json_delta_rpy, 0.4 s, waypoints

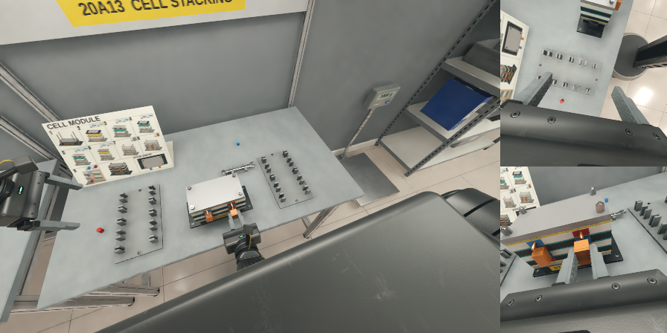R 359 -58 974, 94 -3 -34, -3 -100 0, 21. L 453 323 1172, 9 -37 -92, -100 -1 -9, 100. Base. Camera 119 -25 1600, 55 -21 -81, -35 -94 0

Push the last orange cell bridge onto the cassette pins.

{"right": {"position": {"x": 3.8, "y": 0.3, "z": 1.2}, "grip": 0.00}, "left": {"position": {"x": -0.2, "y": -0.1, "z": 0.1}}, "base": {"forward": -0.2, "left": 0.0, "turn_left": 0.0}}
